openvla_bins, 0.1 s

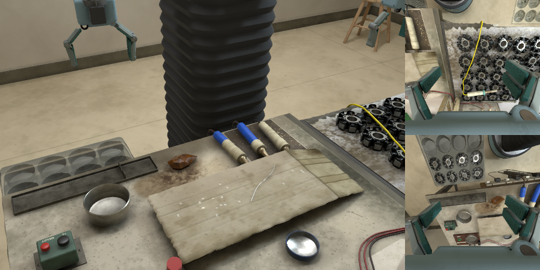R -232 -172 904, 2 85 53, 94 -19 27, 120. L 481 -241 995, 0 82 57, 89 -26 37, 120. Camera 627, 0 -82 -57

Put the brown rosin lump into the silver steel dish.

122 134 131 124 139 134 255 128 128 128 128 128 128 255
